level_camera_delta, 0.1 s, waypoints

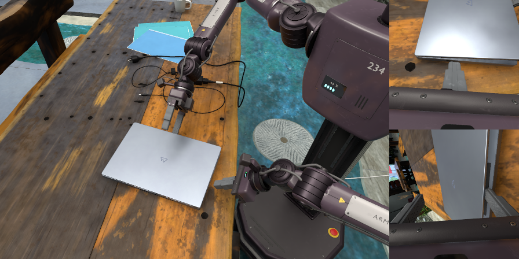R -62 643 600, -28 58 -77, 20 82 54, 110. L 88 692 425, -72 64 26, 34 0 94, 0. Camera 728, 2 73 68, 100 -2 0

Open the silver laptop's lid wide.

R500491498499500500500 L501500500500501500500
